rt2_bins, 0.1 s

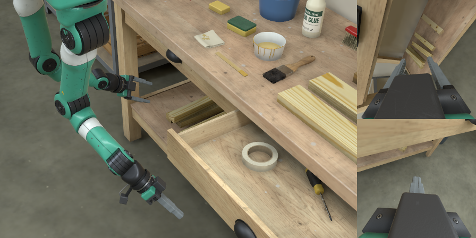R 137 -428 670, 48 -51 -71, -56 -81 20, 0. L 396 193 632, 82 -1 -57, -48 -54 -69, 60. Base. Camera -482 -1368 1947, 43 65 -63, 84 -55 0

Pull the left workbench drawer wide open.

0 130 126 135 124 124 130 255 132 128 136 135 118 124 64 128 128 128
